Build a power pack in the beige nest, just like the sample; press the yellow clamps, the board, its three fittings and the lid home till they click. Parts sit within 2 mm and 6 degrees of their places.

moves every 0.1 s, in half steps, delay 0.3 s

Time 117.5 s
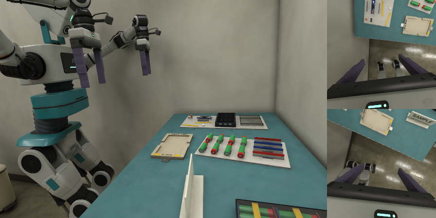C513 R442509414500600500494500400128e376435378 L480508506500600500494500400128e439452568

hold
E510502
E534505
E567510
E599515
E621519
E628520
E618519
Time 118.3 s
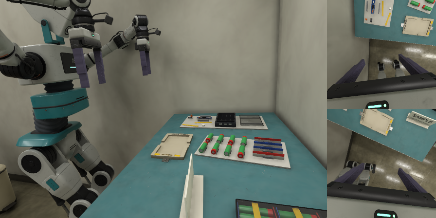C513 R442509414500600500494500400128e376435378 L480508506500600500494500400128e439452568

E592515
E556509
hold
hold
hold
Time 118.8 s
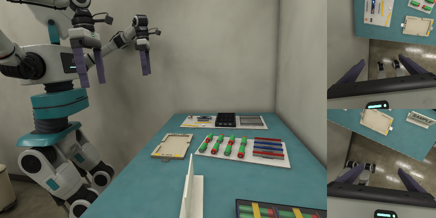C513 R442509414500600500494500400128e376435378 L480508506500600500494500400128e439452568

hold
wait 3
B501500496
B503500490
B506500482
B508500475
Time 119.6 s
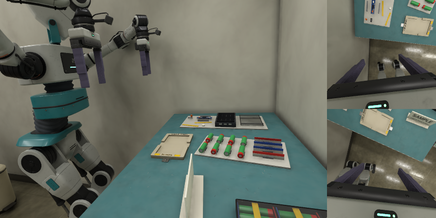C513 R442509414500600500494500400128e376435378 L480508506500600500494500400128e439452568

L501500498 B510500468
R498500499 B511499461
B513499454
L499500497 B515499448
B518499443
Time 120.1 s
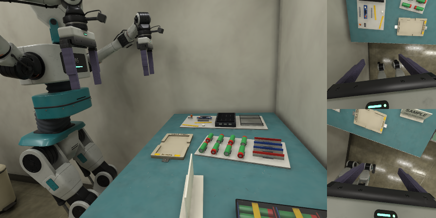C513 R438509406500600500485500401128e370435376 L485508494500600500485500401128e448452561

B519499438
B520499434
R498500499 B521499429
B522499425
L500500498 B523498423
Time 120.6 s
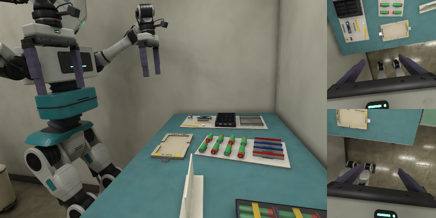C513 R425509388500600500464500407128e354435373 L490508464500600500464500407128e467452539

B524498421
B525498419
B525498417
B525498417
R498500498 B524498418
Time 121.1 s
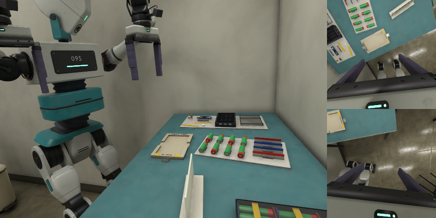C513 R403509369500600500439500421128e331435376 L487508423500600500438500421128e487452502

B524498419
B524498420
B523499422
B522499426
R501500502 B521499429
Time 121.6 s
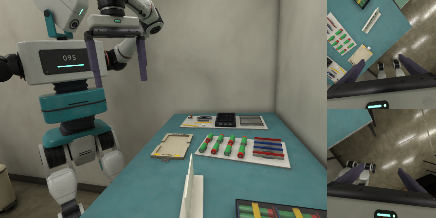C513 R374509357500600500417500444128e307435386 L471508382500600500417500444128e495452457

B520499433
B519499438
B517499444
B515499449
L501500502 B513499455
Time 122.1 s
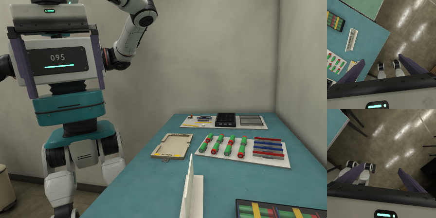C513 R347509355500600500405500469128e290435401 L447508352500600500405500469128e490452417

B512499461
R502500499 B510500468
B508500475
B505500482
R503498500 L501500501 B503500490
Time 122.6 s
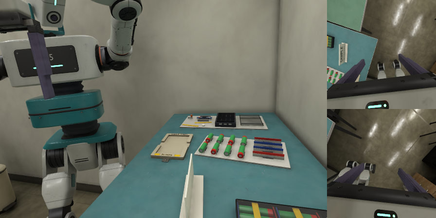C513 R329509357500600500401500486128e281435413 L428508337500600500401500486128e481452391

hold
L503500500 B502500506
B504500516
B507500526
B510500534
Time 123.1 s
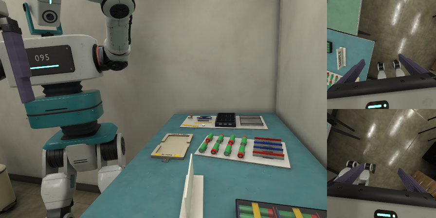C513 R326509358500600500400500490128e280435417 L423508334500600500400500491128e477452384

L503500500 B512501543
R502500499 B514501551
B516501558
R502500499 B518501564
B520501570
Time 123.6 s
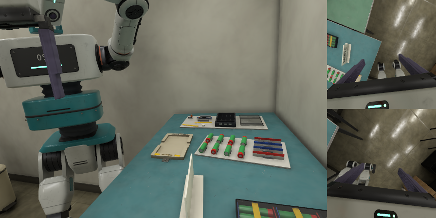C513 R340509345500600500402500478128e285435401 L439508334500600500402500478128e486452389

B521501574
L503500501 B521502577
B521502579
L501500502 B522502580
B522501579
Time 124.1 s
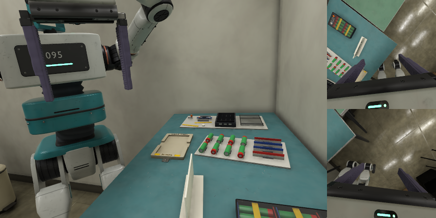C513 R373509324500600500412500453128e306434365 L472508339500600500411500454128e502452405

B522501577
B521501574
B519502571
B518502566
B516501559
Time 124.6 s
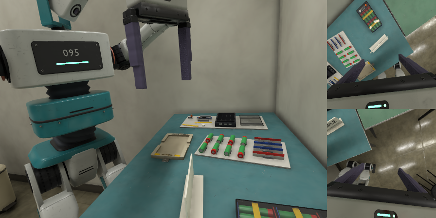C513 R417509313500600500429500429128e340434331 L507508357500600500429500429128e516452428

B514500552
L498500498 B512500544
B510500536
B508500527
R498500500 L498500500 B505500518
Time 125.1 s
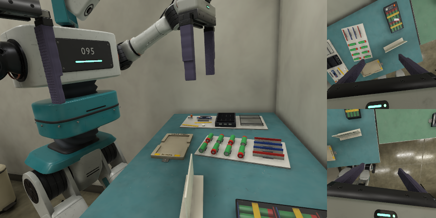C513 R451509313500600500448500415128e374434313 L529508376500600500447500415128e522452449

R496500499 L498500498
hold
L498498500
hold
hold
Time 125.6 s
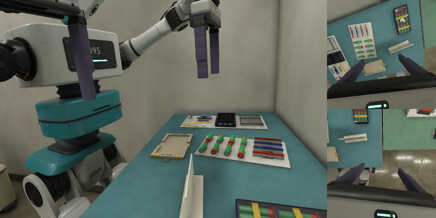C513 R462509315500600500454500411128e388435308 L535508383500600500454500411128e523453457

hold
L507500516500490500483
L517502536500478500500
L528504561500470500500
L536508581500464500500
L542514597500462500500
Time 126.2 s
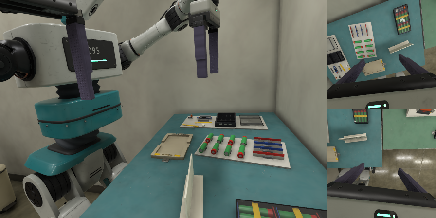C513 R462509314500600500454500411128e387435308 L535508384500600500456500410128e523452458

L547518606502462500500
L548522609502462502500e499514592
L548526609502460502500e493516589
L546530608500460500500e490520586
L547534606502462500500
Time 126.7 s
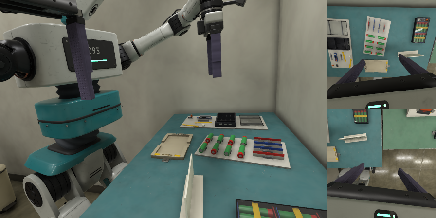C513 R462509315500600500454500411128e387435308 L545511407501600500488500401118e525455479

L545538604502462500500
L546542602502460500500
L546546602500460498500
L546550602500462498500
L544556600502462500500e477526548
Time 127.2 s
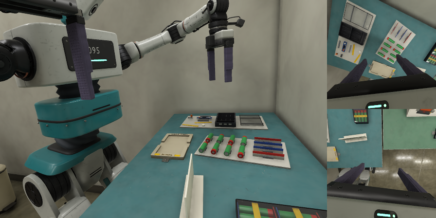C513 R462509315500600500454500411128e387435308 L558520437500600500525500403111e522461503

L543560593502462500500
L540564588500462500500
L539574586500460500500
L536584579502460498500
L530590568502462498500
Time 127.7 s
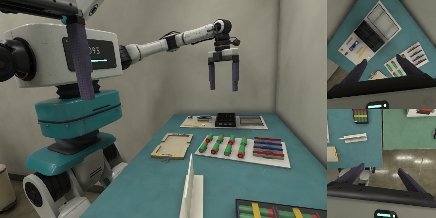C513 R462509315500600500454500411128e387435308 L570534464500600500559500419111e517470517

L522586550500462498500
L514578532500462498500
L509558516500468498500
L505538505500476500500e501504496
L502520500500484500500e503496495
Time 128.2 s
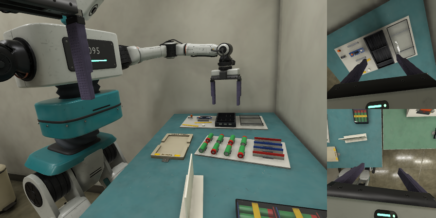C513 R462509315500600500454500411128e387435308 L579557484499600500585501447111e515478522

L500510500e500496498
Le497504503
hold
L500500500
hold
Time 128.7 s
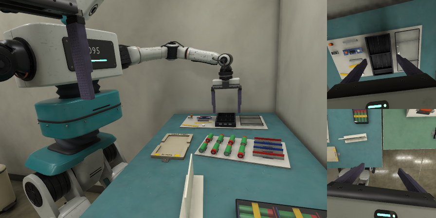C513 R462509315500600500454500411128e387435308 L580567487500600500594500465111e516480520

hold
hold
L498510502500498500500
L498520502
L498528502
L498528502
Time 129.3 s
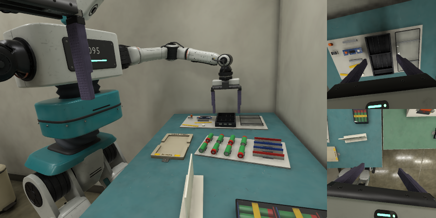C513 R462509315500600500454500411128e387435308 L580567486500600500593500464111e516481521

L500522502
L500516500
L500510500
L500506500500500498479
hold
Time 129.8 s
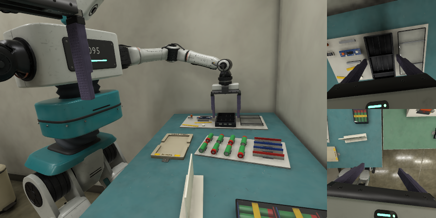C513 R462509315500600500454500411128e387435308 L579574487500600500594501465111e516483520

L500500500
hold
hold
hold
L500496500
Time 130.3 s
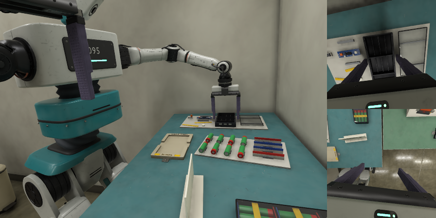C513 R462509315500600500454500411128e387435308 L579575487500600500594500465097e516483520

L500474500
L495452497
L472446478
L444456455500500502500
L422470436e484484517
L406482424502498502500
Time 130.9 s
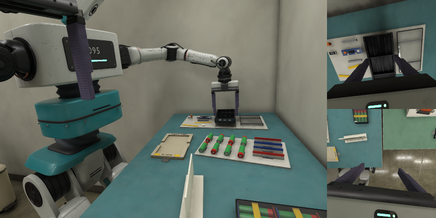C513 R462509315500600500454500411128e387435308 L578568486501600500594499465097e515482522

L397490418
L395494418
L395500418499498504500
L397504416
L397508416e532488456
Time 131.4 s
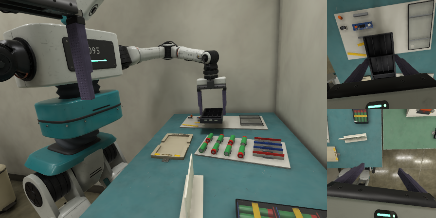C513 R462509315500600500454500411128e387435308 L554562467501600502594500466097e511479526

L395510416501500504500e539484441
L397514416501498504500e545488426
L400518421
L411520430
L425526441500498502500
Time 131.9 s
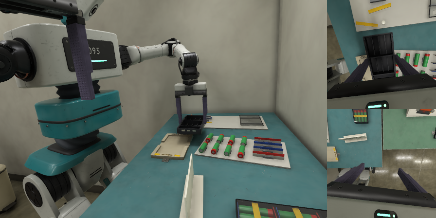C513 R462509315500600500454500411128e387435308 L526564444499600503595502468097e518476517

L450524458
L471520475
L486514489
L495510497500500502500
hold
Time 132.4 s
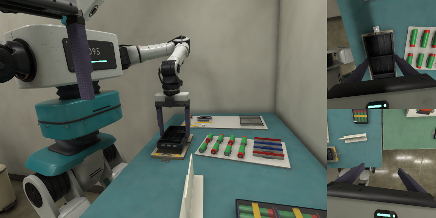C513 R462509314500600500454500411128e387435308 L507570429499600503595502469097e528477496

hold
hold
L500500498
hold
L500500500
hold
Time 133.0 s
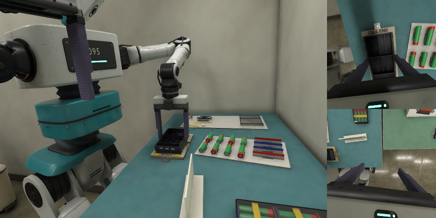C513 R462509315500600500454500411128e387435308 L506571428497600503595503469097e529479493

hold
L501502504
L502506509
L500508508
L500508502
L501504496
L503502495
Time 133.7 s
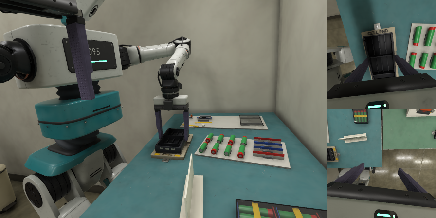C513 R462509315500600500454500411128e387435308 L506572429498600503595503469097e528479494

L503502497498500498500
L500504498495500495500
L500506500
L500506502496500499500
L500506502
